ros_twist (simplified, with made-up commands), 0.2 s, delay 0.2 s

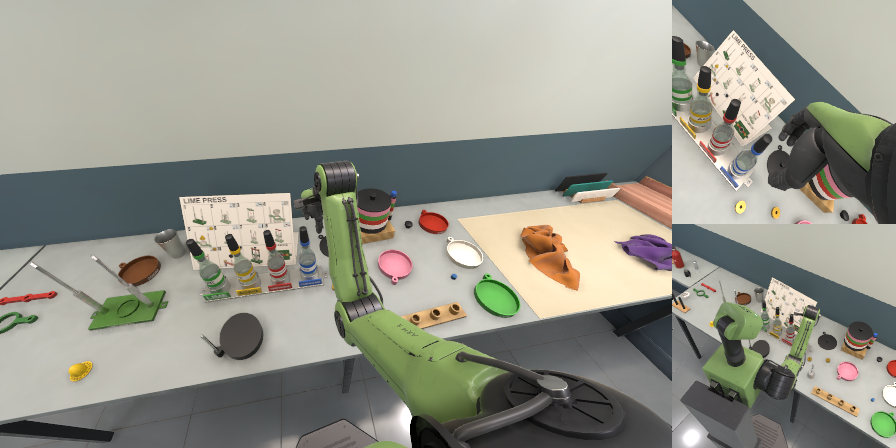R 594 -106 350, 0 1 -100, 99 17 1, 50, tips 15 14 125, 24 79 126, 6 79 125, -10 40 65. Base. Camera 128 -25 783, 69 -22 -69, -30 -95 0

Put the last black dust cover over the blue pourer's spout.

twist: {linear: {x: -0.008, y: -0.002, z: 0.002}, angular: {x: 0.00, y: 0.00, z: 0.00}}
gripper: {position: 0.050}
thumb: {thumb_x: 0.000, thumb_y: 0.000, thumb_z: 0.000}
index: {index_x: 0.000, index_y: 0.000, index_z: 0.000}
middle: {middle_x: 0.000, middle_y: 0.000, middle_z: 0.000}
ring: {ring_x: 0.000, ring_y: 0.000, ring_z: 0.000}
cmd_vel: {linear: {x: 0.000, y: 0.000}, angular: {z: 0.00}}
